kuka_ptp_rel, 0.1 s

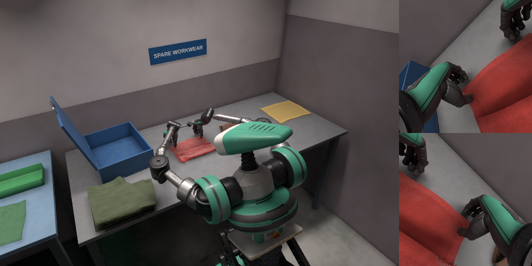R joints 117 19 -93 59 -106 62 -140, 763 -68 38, 0 1 -100, 99 11 0, 42, tips 15 18 125, 21 75 125, 4 76 125, -12 76 122, -28 77 109. L joints 114 26 -87 65 69 -65 38, 758 113 37, 0 1 -100, -100 10 0, 42, tips 15 -19 124, 21 -75 125, 4 -76 125, -12 -76 122, -27 -78 109. Torso joints 91. Base. Camera -552 556 1003, 75 -36 -55, -46 -89 -4

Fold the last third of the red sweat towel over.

R: PTP_REL {A1 -0.20, A2 0.25, A3 -0.12, A4 0.33, A5 -0.18, A6 -0.22, A7 0.19}
R: GRIP(42.2)
L: PTP_REL {A1 -0.29, A2 -0.11, A3 -0.03, A4 -0.25, A5 -0.16, A6 0.30, A7 -0.05}
L: GRIP(42.1)
